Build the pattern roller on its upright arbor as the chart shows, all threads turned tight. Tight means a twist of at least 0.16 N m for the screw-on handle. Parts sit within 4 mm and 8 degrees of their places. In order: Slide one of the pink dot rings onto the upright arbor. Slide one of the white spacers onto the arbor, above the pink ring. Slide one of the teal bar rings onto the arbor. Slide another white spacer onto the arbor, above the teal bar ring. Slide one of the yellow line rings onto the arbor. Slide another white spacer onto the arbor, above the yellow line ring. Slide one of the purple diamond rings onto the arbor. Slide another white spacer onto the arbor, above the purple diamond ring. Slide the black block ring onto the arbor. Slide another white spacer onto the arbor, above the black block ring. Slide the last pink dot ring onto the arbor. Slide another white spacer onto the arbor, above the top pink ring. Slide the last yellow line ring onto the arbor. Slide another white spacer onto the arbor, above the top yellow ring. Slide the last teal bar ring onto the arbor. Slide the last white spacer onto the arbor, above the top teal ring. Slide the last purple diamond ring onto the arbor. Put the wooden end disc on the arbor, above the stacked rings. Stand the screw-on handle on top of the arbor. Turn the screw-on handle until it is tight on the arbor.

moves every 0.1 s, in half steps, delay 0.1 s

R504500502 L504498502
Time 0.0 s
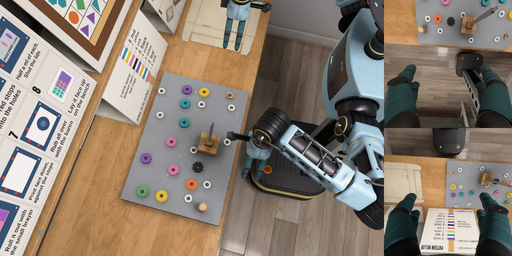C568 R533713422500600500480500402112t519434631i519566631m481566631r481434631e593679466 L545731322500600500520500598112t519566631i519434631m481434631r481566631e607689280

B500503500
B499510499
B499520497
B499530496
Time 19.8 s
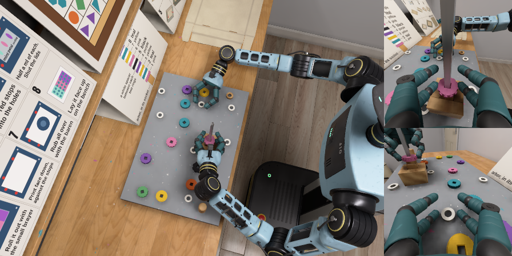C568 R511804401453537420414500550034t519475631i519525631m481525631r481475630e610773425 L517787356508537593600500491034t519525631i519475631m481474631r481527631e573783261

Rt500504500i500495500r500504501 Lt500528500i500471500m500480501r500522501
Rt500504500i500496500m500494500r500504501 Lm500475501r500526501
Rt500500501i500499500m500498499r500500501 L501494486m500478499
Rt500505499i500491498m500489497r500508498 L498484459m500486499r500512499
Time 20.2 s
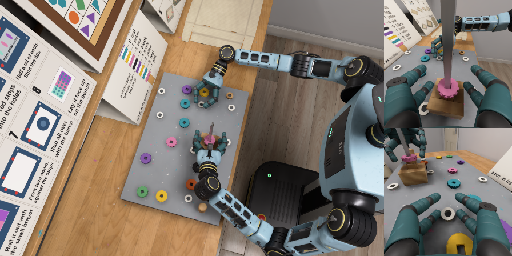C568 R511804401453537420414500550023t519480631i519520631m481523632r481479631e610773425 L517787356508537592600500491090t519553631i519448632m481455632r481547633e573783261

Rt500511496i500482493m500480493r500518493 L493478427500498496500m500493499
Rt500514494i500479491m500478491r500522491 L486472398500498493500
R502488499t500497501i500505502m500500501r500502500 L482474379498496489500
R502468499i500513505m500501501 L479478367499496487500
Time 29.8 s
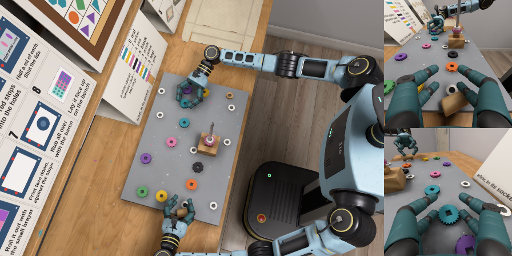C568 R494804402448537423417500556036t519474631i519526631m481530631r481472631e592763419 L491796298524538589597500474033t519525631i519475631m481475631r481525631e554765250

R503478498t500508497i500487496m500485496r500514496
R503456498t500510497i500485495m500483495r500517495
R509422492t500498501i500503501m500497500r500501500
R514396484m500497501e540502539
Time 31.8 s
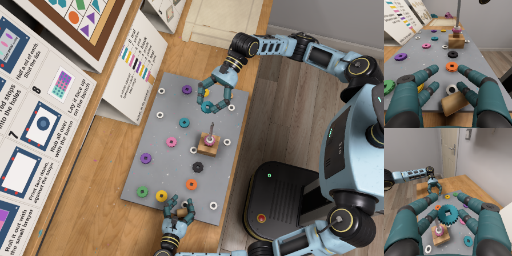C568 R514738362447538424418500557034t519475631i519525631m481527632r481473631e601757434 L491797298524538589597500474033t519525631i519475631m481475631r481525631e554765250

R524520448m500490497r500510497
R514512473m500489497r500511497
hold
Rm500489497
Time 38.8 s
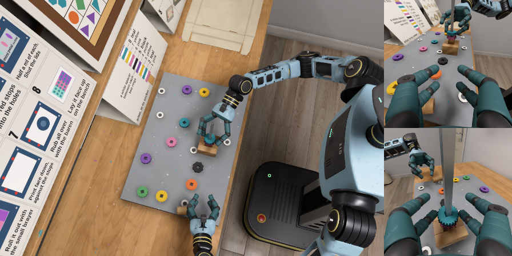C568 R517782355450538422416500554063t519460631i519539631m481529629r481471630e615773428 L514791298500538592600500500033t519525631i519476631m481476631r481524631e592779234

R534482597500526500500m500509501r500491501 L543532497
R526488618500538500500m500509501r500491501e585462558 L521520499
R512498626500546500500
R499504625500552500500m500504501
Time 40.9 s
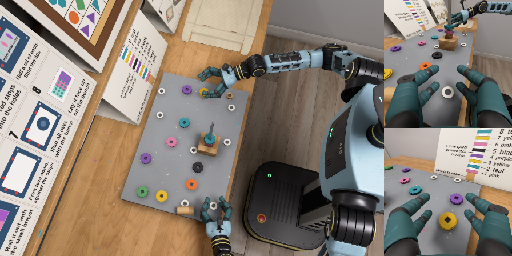C568 R514796416409537480479500598064t519460631i519540631m481540631r481460631e640771434 L520797298492538592600500508032t519524631i519476631m481476631r481524631e600780234

L503534501
L500536500
L500534500
L502528499
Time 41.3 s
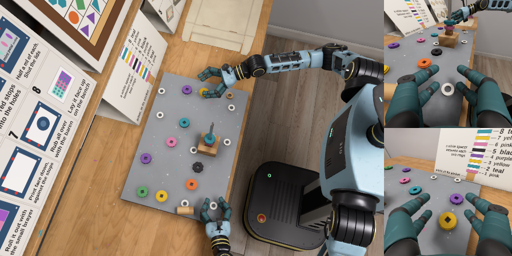C568 R514796416409537480479500598064t519460631i519540631m481540631r481460631e640771434 L520802298492537592600500508032t519524631i519476631m481476631r481524631e600781235

hold
hold
L503502501
hold
hold
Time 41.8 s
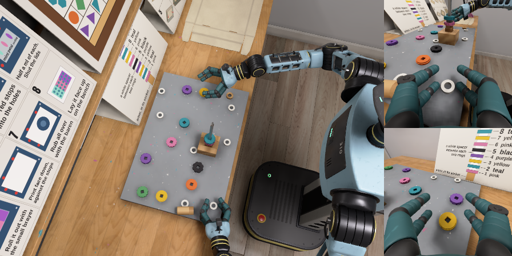C568 R514796416409537480479500598064t519460631i519540631m481540631r481460631e640771434 L521804298492537592600500508032t519524631i519476631m481476631r481524631e600781236

L502502499t500495500i500505500m500505500r500496500
L501502497
Lr500495500
Lt500498499i500503499m500503499r500497499
Lt500494498i500509497m500510497r500489497
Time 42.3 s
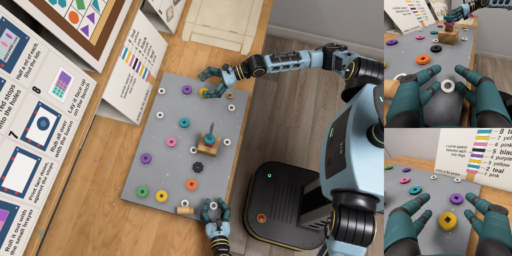C568 R514796416409537480479500598064t519460631i519540631m481540631r481460631e639771434 L521804298493537592600500508023t519519631i519481631m481479631r481523631e600781236

Lt500490497i500515495m500515495r500483495
Lt500490497i500514495m500515495r500482494
L499498498t500504501i500494502m500498501r500496500
L499480498t500508503m500496502r500495500
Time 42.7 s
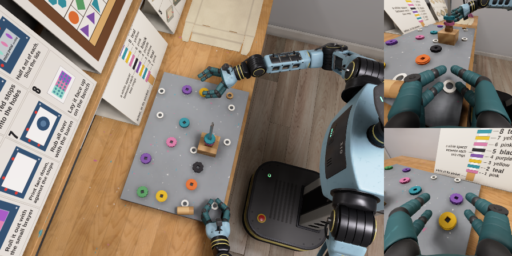C568 R514796416409537480479500598064t519460631i519540631m481540631r481460631e639771434 L521804298493537592600500508000t519510628i519493627m481484630r481522631e600781236

L498456501i500489504
L500422507500496500500r500495500
L499396514500494500500t500501500r500495499
L497378525500490500500
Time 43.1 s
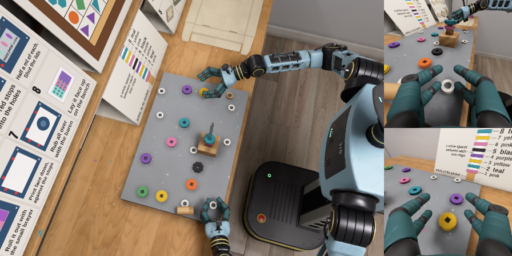C568 R513796416409537480479500598064t519460631i519540631m481540631r481460631e640771434 L520797298492538592600500509020t519518631i519482631m481479632r481519632e600780234

L496370535500488500500m500502500
L493368546503486501500m500503499
L494368555503484501500m500504499
L494372563503482501500
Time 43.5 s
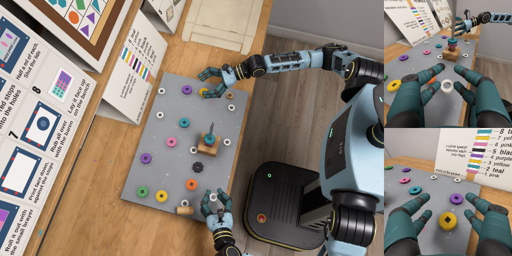C568 R513796416409537480479500598064t519460631i519540631m481540631r481460631e640771434 L519777304486539591599500515020t519518631i519482631m481479632r481518631e596778232

L496376570503482501500m500505499
L496380578501480502500
L497386586501480502500m500506499
L499396597501480502500m500506498
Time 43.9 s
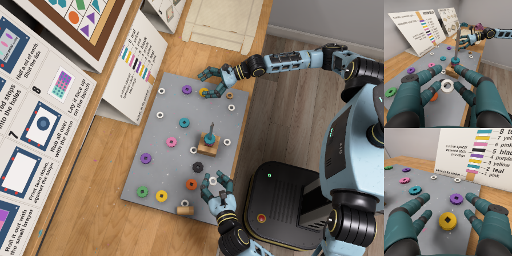C568 R514796416409537480479500598064t519460631i519540631m481540631r481460631e640771434 L517759315477539589597500525021t519518631i519482631m481479632r481519631e585776232

L500404606503480501500
L500418615503482501500m500506498
L503432623503482501500r500496498
L504452629503484501500r500495498
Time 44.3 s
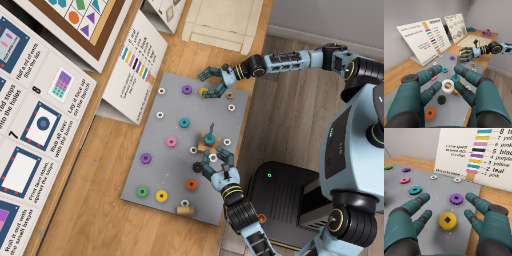C568 R513796416409537480479500598064t519460631i519540631m481540631r481460631e640771434 L516744331468539586594500535021t519519631i519482631m481481631r481520632e569772240

L504470629501486502500m500506498
L506488616
L505502596r500494498
L504506561501498502500
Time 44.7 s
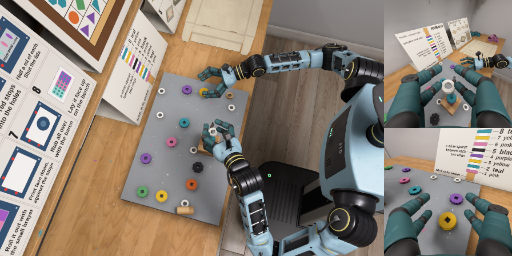C568 R513796416409537480479500598064t519460631i519540631m481540631r481460631e640771434 L516740350462538584591500541021t519519631i519482631m481481631r481520631e559772255

L504506533
Lr500493498
hold
hold
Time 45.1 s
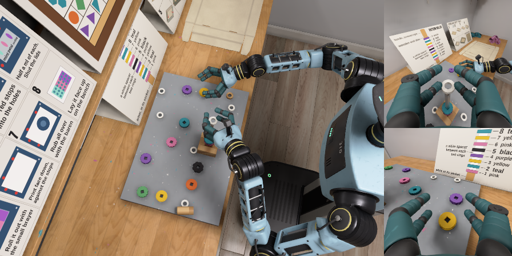C568 R514796416409537480479500598064t519460631i519540631m481540631r481460631e640771434 L517741356461538584591500542021t519519631i519482631m481481631r481520631e559772258

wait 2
L501498497r500492498
L500498496
Lm500506498
L500500496r500492498
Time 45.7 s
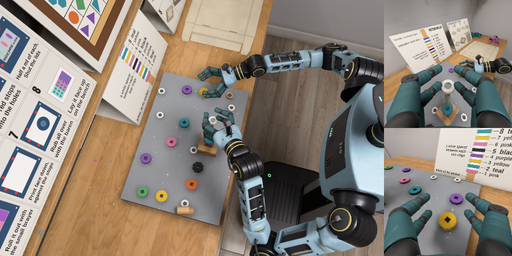C568 R514796416409537480479500598064t519460631i519540631m481540631r481460631e640771434 L516741356461538584591500542021t519519631i519482631m481481631r481519631e559772258

hold
Lm500507498r500492498
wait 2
R501502497t500505500i500495500m500495500r500505500 L503510498
R501504497 L504520500m500508498
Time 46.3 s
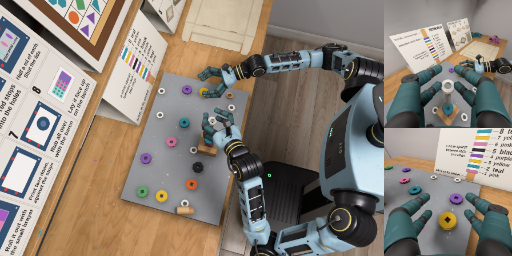C568 R514796416409537480479500598062t519461631i519539631m481540631r481461631e640771434 L516741356461538584591500542021t519519631i519482631m481481631r481519631e559772257

R501508497t500505500i500495500m500495500r500505500 L504532500r500491497
R501508497t500505500i500495500m500495500r500505500 L503540498
R501508497i500495500m500495500r500505500 L503548498
R502508499t500510498i500484497m500484497r500516497 L503556498
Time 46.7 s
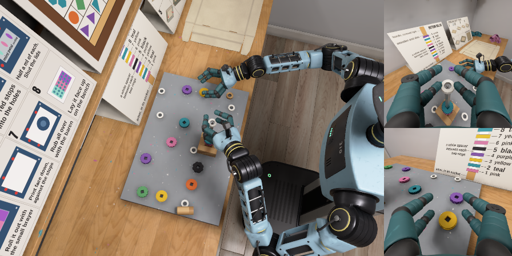C568 R513797416409537480479500598050t519467631i519533631m481534631r481467631e639771433 L517747356461538584591500542021t519519631i519482631m481481631r481519631e562775256

R502506499t500503500i500495500m500495500r500505500 L502574499
R502506499t500499500i500502500m500502500r500498500 L502594499m500509498
R502512499i500507501r500493501 L501610497
R501518497r500495501 L501618497
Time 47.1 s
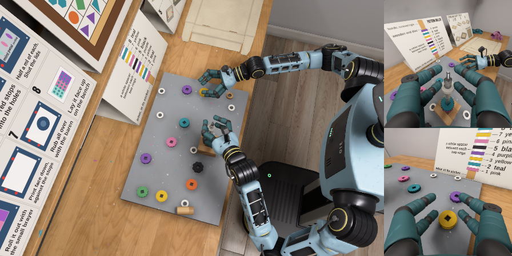C568 R513799416409537480479500598044t519469631i519530631m481530631r481470631e639771433 L516760356461538584591500542021t519519631i519482631m481481631r481519631e569778252

R501522497m500502500 L503610498
R501524497 L503598498
R502522499 L502574496
R502518499 L502554496m500510497
